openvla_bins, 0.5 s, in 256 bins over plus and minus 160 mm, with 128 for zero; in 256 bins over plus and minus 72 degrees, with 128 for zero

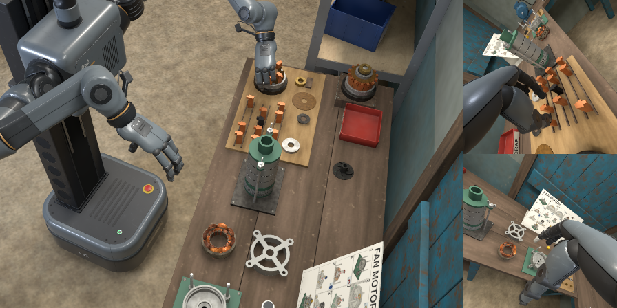R -178 7 1180, -5 60 80, 91 36 -20, 96, tips 17 -13 122, 29 106 123, 6 107 125, -18 107 121. L 111 -241 1686, 17 65 74, 7 -76 65, 17, tips 17 -23 123, 26 -69 125, 6 -44 75, -13 -40 67. Base. Camera 2143, 5 -60 -80

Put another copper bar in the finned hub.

128 128 128 128 128 128 255 128 128 128 128 128 128 128 128 128 128 128 128 120 205 88 129 128 124 45 128 128 128 128 128 128 128 128 128 128 128 128 128 128 128
